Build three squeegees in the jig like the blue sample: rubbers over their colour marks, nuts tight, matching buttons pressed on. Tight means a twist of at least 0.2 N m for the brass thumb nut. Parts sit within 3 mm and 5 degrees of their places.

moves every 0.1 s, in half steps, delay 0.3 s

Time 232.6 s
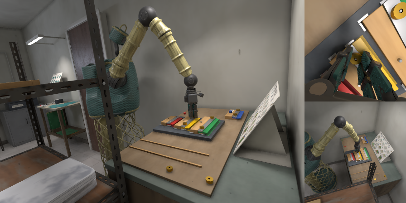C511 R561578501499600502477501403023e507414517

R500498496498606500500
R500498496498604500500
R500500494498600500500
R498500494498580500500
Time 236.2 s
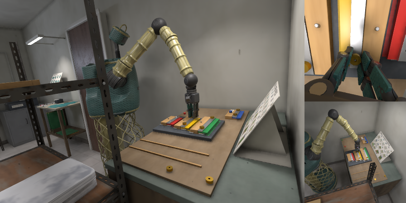C511 R561578501500600501439499579023e524420556

hold
hold
R500498500500500500500
R500496500
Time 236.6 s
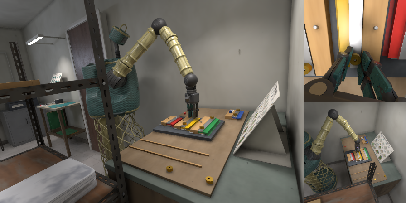C511 R561578501500600500441499581030e524420557

R500478500
R498458494500496500500
R484448469500484500500
R469450438500472500500
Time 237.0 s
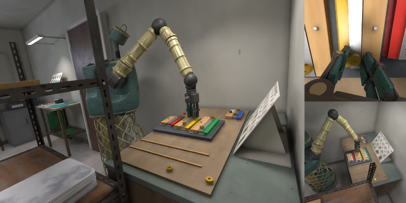C511 R561577501500600500442499581035e523419558

R459470409500460500500
R451492392500450502500
R449502386500448502500
R451500388500448500500
